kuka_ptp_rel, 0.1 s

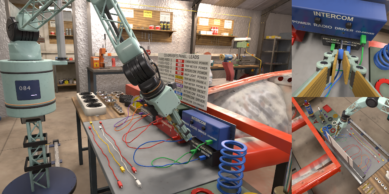R joints -25 70 74 -116 -39 62, 879 601 149, -1 61 -79, 100 1 -1, 13. Torso joints 318. Camera 1513 123 483, -88 42 -23, 42 91 1

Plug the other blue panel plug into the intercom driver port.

PTP_REL {A1 -0.13, A2 0.19, A3 -0.38, A4 -0.19, A5 -0.02, A6 0.38}
GRIP(0.0)
